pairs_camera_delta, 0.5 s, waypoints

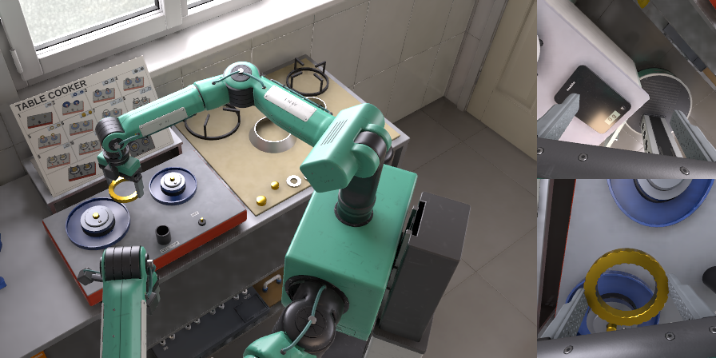R -411 22 1652, -2 66 75, 90 34 -28, 92. L -268 296 1204, -3 66 75, 36 -69 63, 110. Base. Camera 1428, 3 -66 -75

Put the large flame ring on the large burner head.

R: position x=-78 y=+59 z=-30 rotation rx=+0.2 ry=-0.7 rz=+0.4 grip=-10 | L: position x=+0 y=+1 z=+0 | base forward=+0 left=+0 turn_left=+0.0
